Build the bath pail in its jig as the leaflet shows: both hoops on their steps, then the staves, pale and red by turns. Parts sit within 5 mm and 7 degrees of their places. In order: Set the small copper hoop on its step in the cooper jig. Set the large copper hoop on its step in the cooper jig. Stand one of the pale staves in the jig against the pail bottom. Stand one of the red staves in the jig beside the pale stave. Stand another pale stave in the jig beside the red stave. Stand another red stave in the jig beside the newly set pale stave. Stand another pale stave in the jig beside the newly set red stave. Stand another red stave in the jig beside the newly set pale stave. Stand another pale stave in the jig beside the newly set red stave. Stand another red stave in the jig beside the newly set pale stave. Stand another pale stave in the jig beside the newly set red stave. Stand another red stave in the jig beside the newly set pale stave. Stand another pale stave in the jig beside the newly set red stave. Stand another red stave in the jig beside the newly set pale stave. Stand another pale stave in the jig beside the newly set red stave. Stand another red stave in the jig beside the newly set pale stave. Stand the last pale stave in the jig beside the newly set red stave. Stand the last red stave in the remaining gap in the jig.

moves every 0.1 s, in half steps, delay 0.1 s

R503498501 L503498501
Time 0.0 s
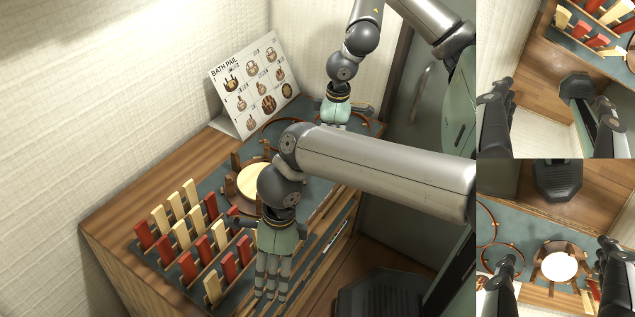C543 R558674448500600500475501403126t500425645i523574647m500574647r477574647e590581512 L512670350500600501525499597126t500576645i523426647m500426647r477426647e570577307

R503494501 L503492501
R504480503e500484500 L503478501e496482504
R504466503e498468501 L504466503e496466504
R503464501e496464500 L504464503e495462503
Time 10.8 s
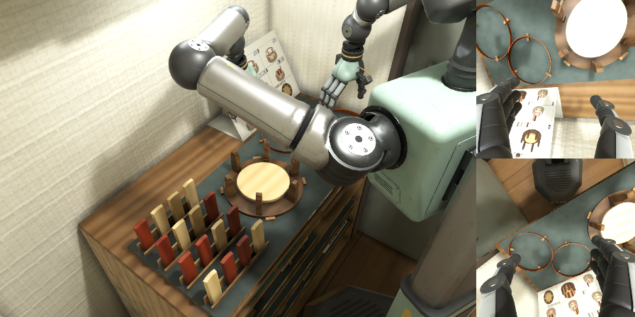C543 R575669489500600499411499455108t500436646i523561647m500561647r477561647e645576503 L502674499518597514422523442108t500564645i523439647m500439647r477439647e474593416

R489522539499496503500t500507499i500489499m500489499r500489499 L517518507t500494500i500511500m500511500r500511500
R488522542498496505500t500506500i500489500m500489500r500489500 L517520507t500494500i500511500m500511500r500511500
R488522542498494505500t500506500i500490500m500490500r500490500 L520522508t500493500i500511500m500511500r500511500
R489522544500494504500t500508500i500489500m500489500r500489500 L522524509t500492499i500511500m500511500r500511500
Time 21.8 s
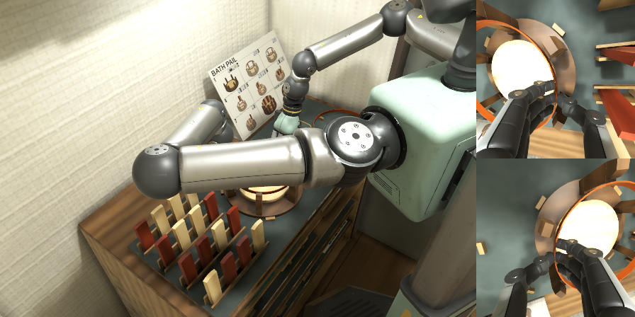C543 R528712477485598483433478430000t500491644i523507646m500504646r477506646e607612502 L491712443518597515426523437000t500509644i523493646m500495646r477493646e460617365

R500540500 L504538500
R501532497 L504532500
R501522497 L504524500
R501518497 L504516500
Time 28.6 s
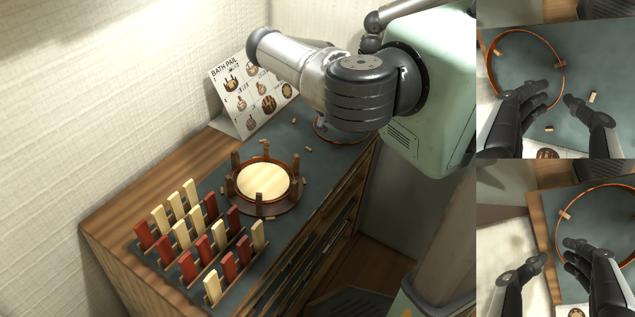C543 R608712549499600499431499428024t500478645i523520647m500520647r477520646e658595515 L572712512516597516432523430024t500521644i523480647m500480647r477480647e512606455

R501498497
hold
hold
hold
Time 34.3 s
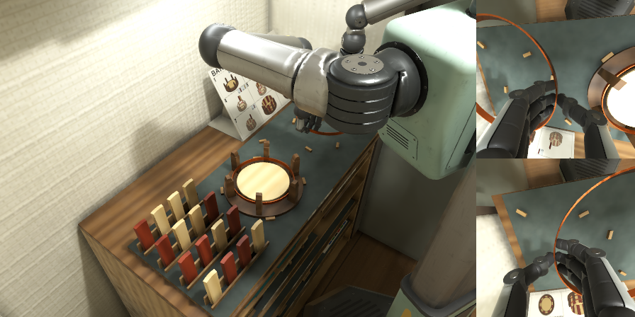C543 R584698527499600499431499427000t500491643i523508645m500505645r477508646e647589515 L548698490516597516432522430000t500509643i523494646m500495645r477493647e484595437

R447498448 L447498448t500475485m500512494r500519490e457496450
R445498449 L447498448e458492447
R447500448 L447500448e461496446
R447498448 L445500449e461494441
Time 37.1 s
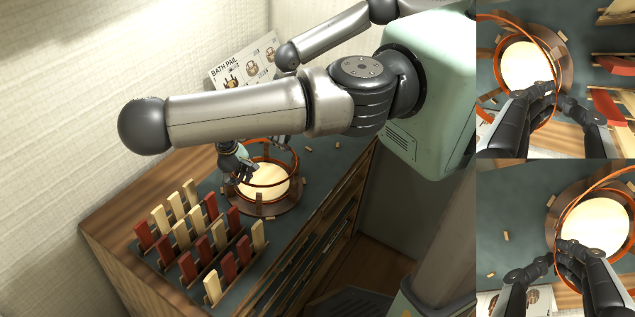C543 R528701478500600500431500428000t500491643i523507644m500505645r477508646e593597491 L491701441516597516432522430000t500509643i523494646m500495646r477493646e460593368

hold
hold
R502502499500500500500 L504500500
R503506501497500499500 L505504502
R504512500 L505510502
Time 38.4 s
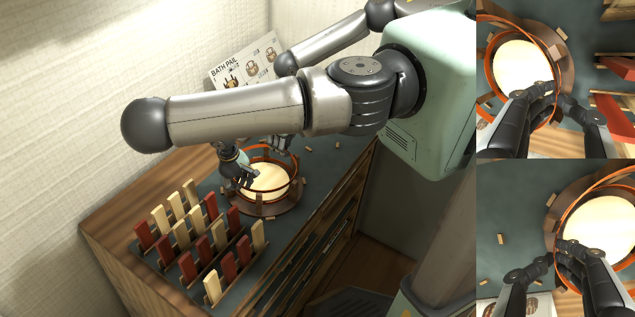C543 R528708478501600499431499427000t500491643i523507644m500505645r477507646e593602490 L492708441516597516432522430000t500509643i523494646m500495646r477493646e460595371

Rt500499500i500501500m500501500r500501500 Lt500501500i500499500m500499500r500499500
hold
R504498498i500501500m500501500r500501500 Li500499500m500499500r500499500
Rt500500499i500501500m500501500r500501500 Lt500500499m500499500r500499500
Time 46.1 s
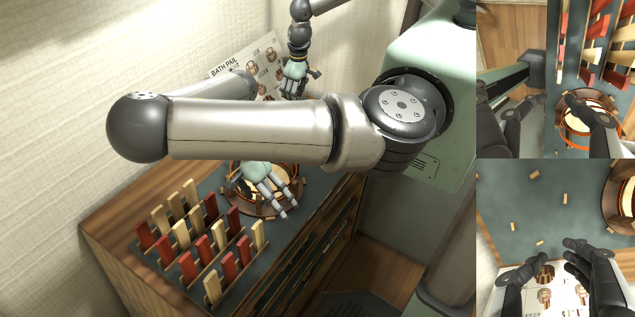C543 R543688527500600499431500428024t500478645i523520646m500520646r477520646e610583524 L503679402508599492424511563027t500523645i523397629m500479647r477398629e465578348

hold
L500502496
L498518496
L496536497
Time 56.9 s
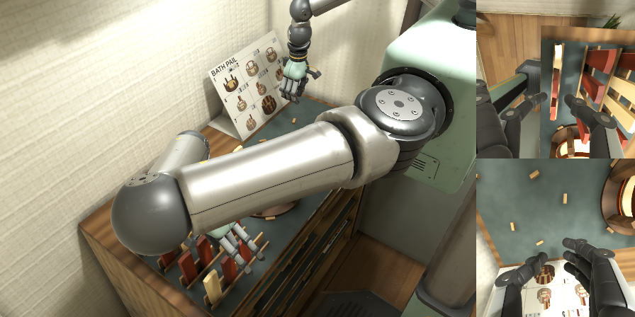C543 R543688527500600499431500428024t500478645i523520646m500520646r477520646e610583524 L481695376509599493423512563027t500523645i523397629m500479647r477398629e471588317

hold
hold
L504498503
hold
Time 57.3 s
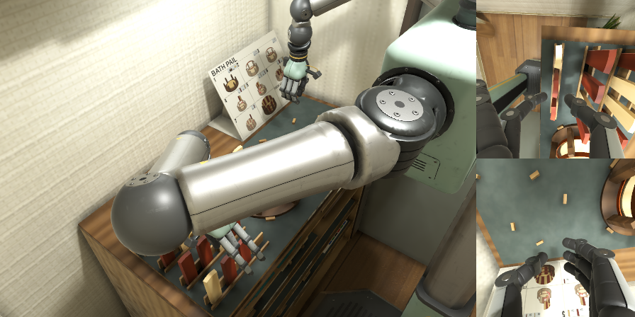C543 R543688526500600500431500428024t500478645i523520646m500520646r477520646e610583524 L481695376509599493423512563027t500523645i523397629m500479647r477398629e471588318

hold
hold
L504514500500498500500
L507530501500496500500t500499500m500503499
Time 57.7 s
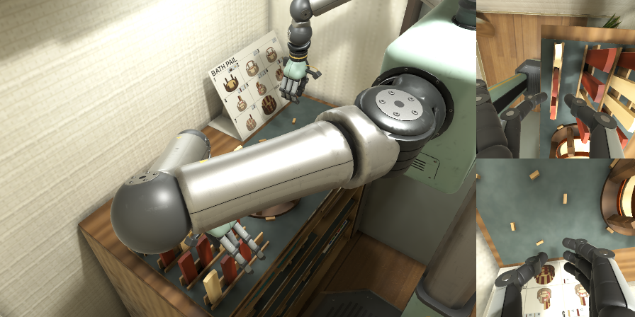C543 R543688526500600500431500428024t500478645i523520646m500520646r477520646e610583524 L481695377509599493423512563027t500523645i523397629m500479647r477398629e471588318

L506540499t500496500m500506499
L505540497m500505500e497526508
L505530497t500496500m500504500
L504520496t500496500m500504500
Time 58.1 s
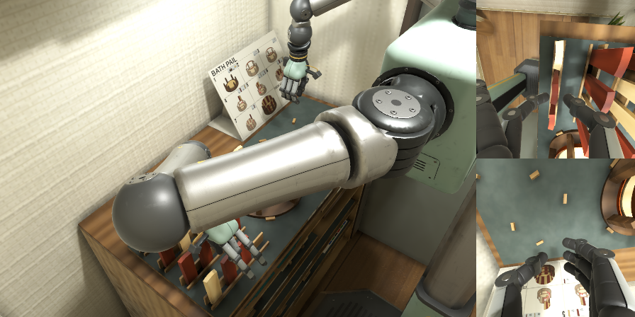C543 R543688527500600500431500428024t500478645i523520646m500520646r477520646e610583524 L482704377510599492422512562019t500520645i523397629m500484646r477398629e470593320

L504508498t500496500m500505500
Lt500496500
Lt500496500m500505500
Lt500496500m500505500
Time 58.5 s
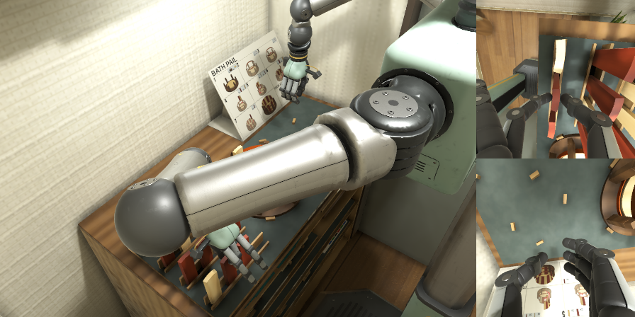C543 R543688526500600500431500428024t500478645i523520646m500520646r477520646e610583524 L482706376510599493422512562010t500516645i523397629m500488647r477398629e470593320

Lt500501500m500501500
L502496499t500496498i500501501m500508496r500502501
L500486500t500491496i500504503m500515492r500506505
L501470502t500487495i500507506m500519491r500506505
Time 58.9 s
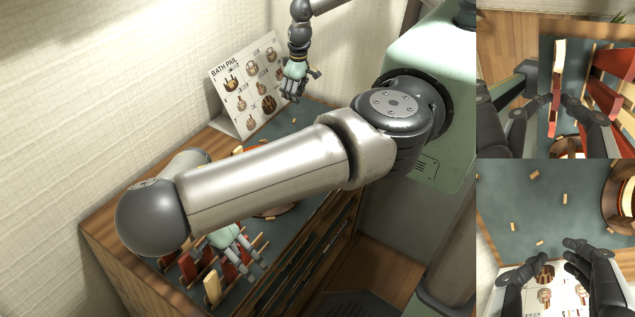C543 R543688526500600500431500428024t500478645i523520646m500520646r477520646e610583524 L482705376510599493422512562007t500515644i523399630m500491646r477400631e470593320

L501450502t500488495i500506505m500517492r500506505
L499430503i500506505r500506505
L497408504500498500500i500506505r500507505
L496392511500494500500i500507505r500507504
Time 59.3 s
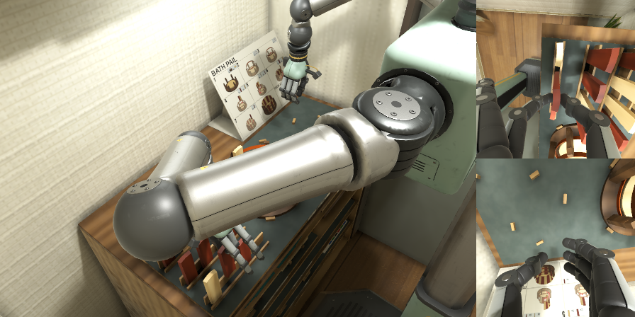C543 R543688526500600500431500428024t500478645i523520646m500520646r477520646e610583524 L481690377509599493422512561006t500514644i523406637m500491646r477407637e472588315

L497394530500492500500r500507504e496454513
L499406556497490499500r500507504e480438553
L500442589497488499500i500503502r500507504e469434599
L504474614498486501500r500507504e467448622
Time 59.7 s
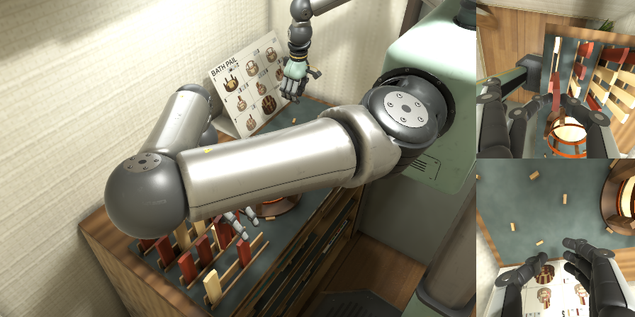C543 R543687526500600500431500428024t500478645i523520646m500520646r477520646e610583524 L481671389510599494417512555006t500514644i523411640m500491646r477416642e469577324

L505490625500486500500e474468630
L507496624502486499500r500504502e483486627
L508498622502486499500e492490621
L508500617502484499500
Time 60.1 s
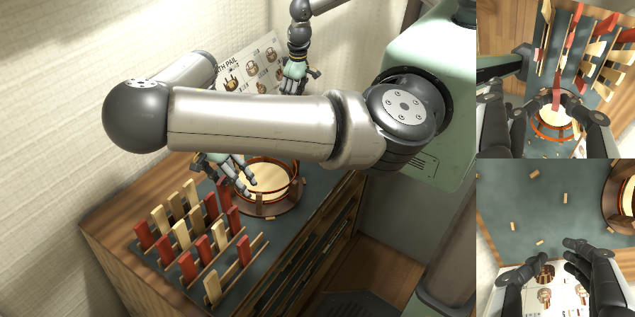C543 R543688527500600499431500428024t500478645i523520646m500520646r477520646e610583524 L482670417511599494412512545006t500514644i523413641m500491646r477421645e466572352

L506498618501486502500
L506498623501486502500
L506498623502486499500
L504500619503488501500
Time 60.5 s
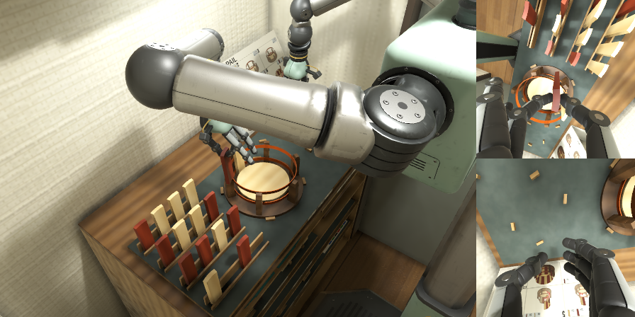C543 R543688527500600500431500428024t500478645i523520646m500520646r477520646e610583524 L483670444512599495407513535006t500514644i523413641m500491646r477422645e469573377

L506500609501490502500
L506500591501492502500
L504502565
L503504537503498501500e523504542
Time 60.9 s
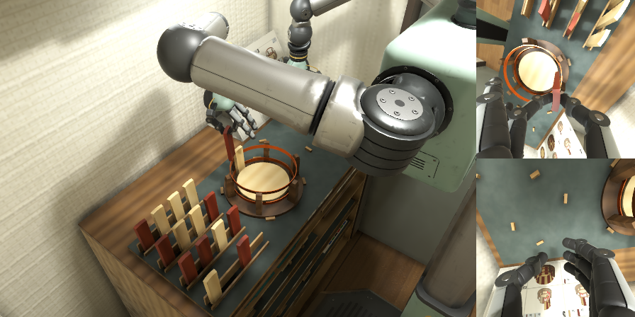C543 R543688527500600499431500428024t500478645i523520646m500520646r477520646e610583524 L484671465512599496405512530006t500514644i523413641m500491646r477422645e477575397

L500504513
hold
hold
hold
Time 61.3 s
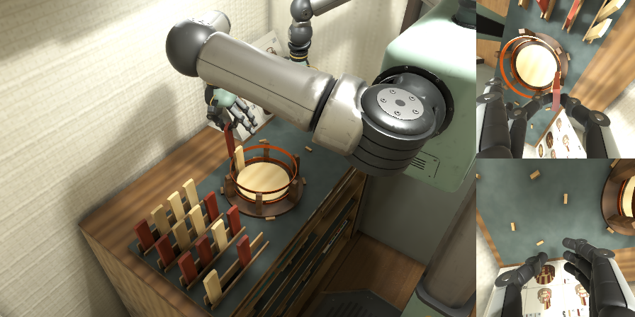C543 R543688527500600500431500428024t500478645i523520646m500520646r477520646e610583524 L484671467512599497405512529006t500514644i523413641m500491646r477422645e478575399

hold
hold
hold
L502498495
hold
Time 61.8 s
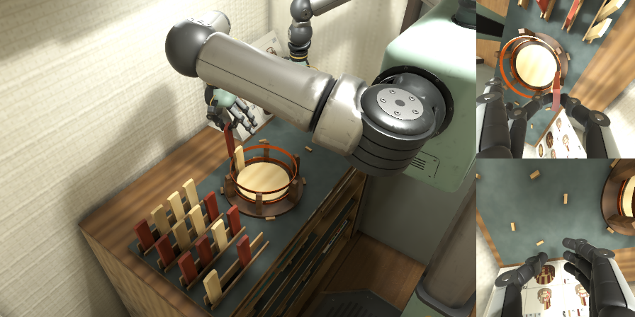C543 R543688527500600499431500428024t500478645i523520646m500520646r477520646e610583524 L484672467511599497405512529006t500514644i523413641m500491646r477422645e478575398

L500498496
hold
hold
L503516496
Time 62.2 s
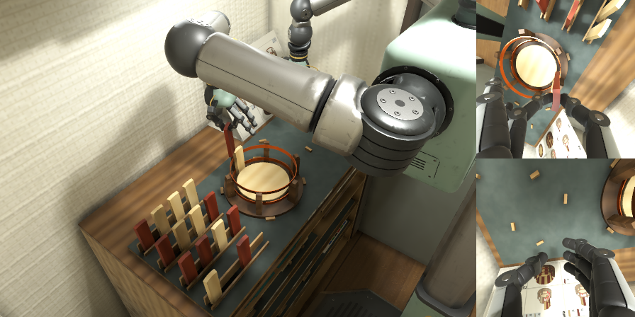C543 R543688527500600499431500428024t500478645i523520646m500520646r477520646e610583524 L484671467511599497405512529006t500514644i523413641m500491646r477422645e478575398

L503534496498502501500
L504550496
L507556496
L506562495
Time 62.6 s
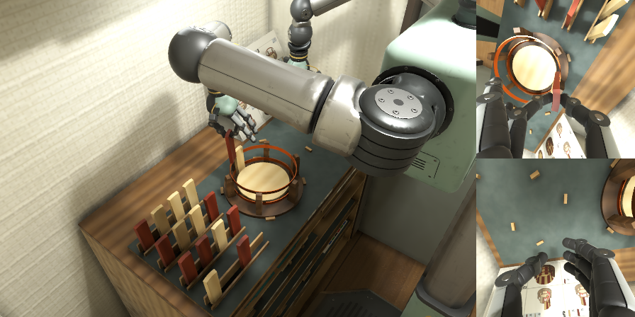C543 R543688527500600499431500428024t500478645i523520646m500520646r477520646e610583524 L485682467511599496405512530006t500514644i523413641m500491646r477422645e479581400

L506562495
L505556497
L504548496
L501534497
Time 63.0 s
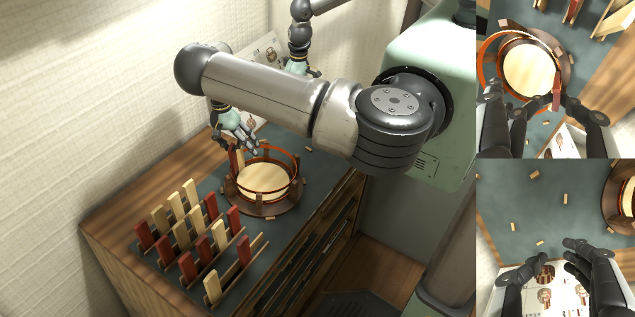C543 R543688527500600499431500428024t500478645i523520646m500520646r477520646e610583524 L486695467511599496405512530006t500514644i523413641m500491646r477422645e480589402

L499522498
L502522499
L504522498t500491497m500513495
L504520498t500497499m500504498
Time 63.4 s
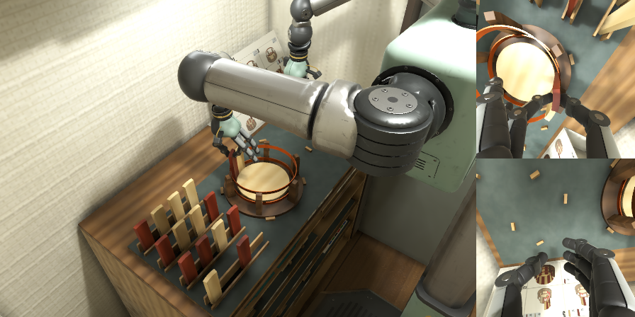C543 R543688527500600499431500428024t500478645i523520646m500520646r477520646e610583524 L486700467511599496405512530006t500514644i523413641m500490646r477422645e481593404

L501516497t500501500m500500499
L501510497m500500499
Lt500501500m500500499
Lt500501500
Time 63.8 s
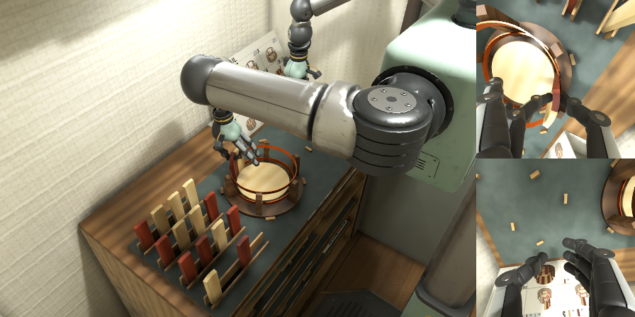C543 R543688527500600499431500428024t500478645i523520646m500520646r477520646e610583524 L486703467511599496405512530009t500516644i523413641m500489646r477422645e481595404

Lt500503500m500497500
Lt500508500i500495497m500491501r500492496
Lt500508500i500492494m500490501r500486492
Lt500505500i500489492m500493500r500486492
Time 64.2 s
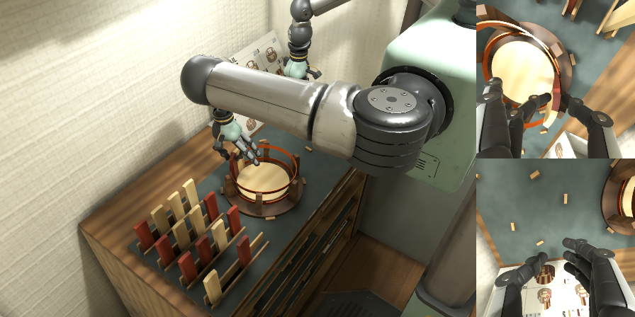C543 R543688527500600499431500428024t500478645i523520646m500520646r477520646e610583524 L486703467511599496405512530022t500521645i523409639m500482646r477415642e481595404

L500480496t500501500i500489492m500497500r500487491
L498458496i500492493r500489491
L494446470500502500500r500491493
L490444431500506500500i500496496e463456440
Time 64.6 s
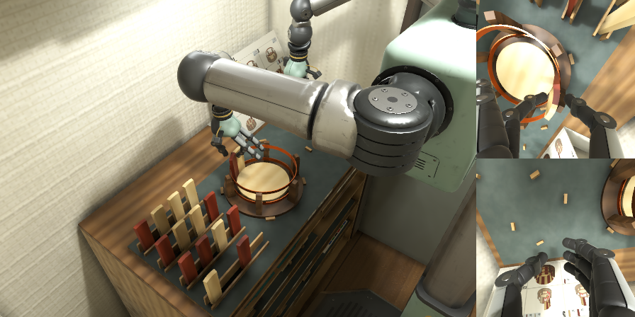C543 R543688527500600499431500428024t500478645i523520646m500520646r477520646e610583524 L486696465511599496406512531026t500523645i523401633m500479646r477400632e478590401

L485460400500508500500i500496496e453460416
L485484382499510498500i500496496e459474409
L484496376499512498500
L484498376502514499500
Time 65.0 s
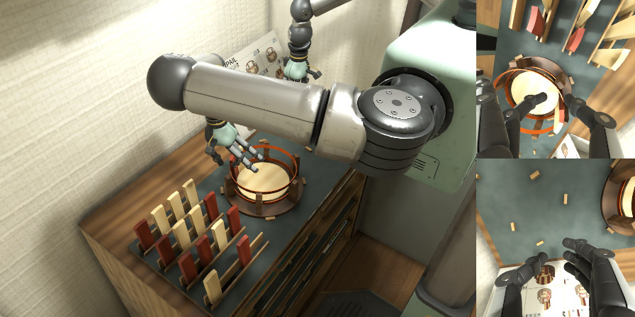C543 R543688526500600499431500428024t500478645i523520646m500520646r477520646e610583524 L482691441510599495408511538026t500522645i523402633m500479646r477398630e468583379

L485498378500516500500
L485498378499516498500i500496496
L487498377499514498500
L487500377500514500500e501494399
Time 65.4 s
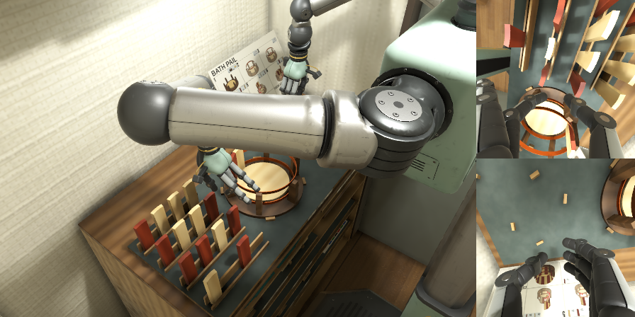C543 R543688527500600499431500428024t500478645i523520646m500520646r477520646e610583524 L478691414510599495413511548026t500522645i523402633m500479646r477398630e464581354

L486500379500516500500e507510389
L485498378497514499500i500496496
L486500375497514499500
L485498378500514500500
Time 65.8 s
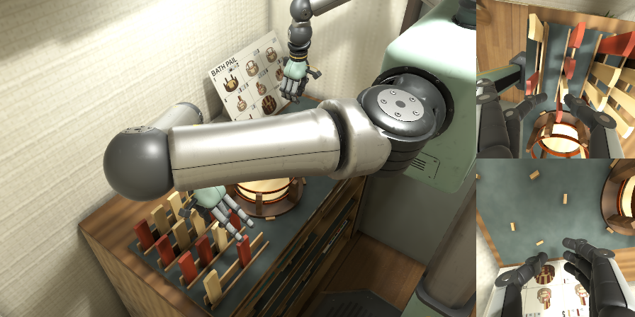C543 R543688526500600500431500428024t500478645i523520646m500520646r477520646e610583524 L474691387510599494419512558026t500522645i523402634m500479646r477398630e468583327

L489504389500510500500
L490510400498508501500i500496496
L493516429498506501500
L495518460
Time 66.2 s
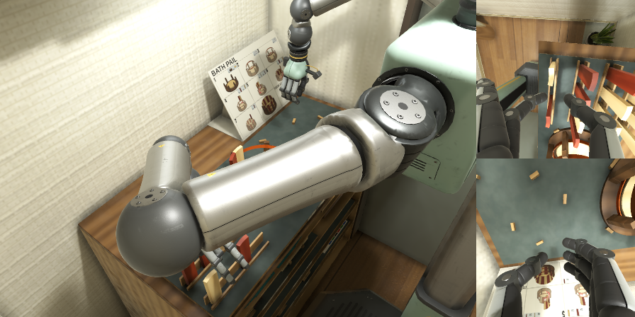C543 R543687526500600500431500428024t500478645i523520646m500520646r477520646e610583524 L471693366509599493423511563026t500522645i523403634m500479646r477398630e477587307

L498514483
hold
Li500496497
hold
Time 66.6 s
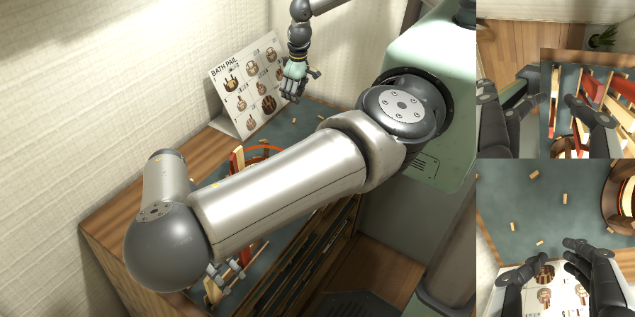C543 R543688527500600499431500428024t500478645i523520646m500520646r477520646e610583524 L470695364509599493423512563026t500522645i523403634m500479646r477398630e477588306

hold
L504498498i500496496
hold
L505498502i500496497
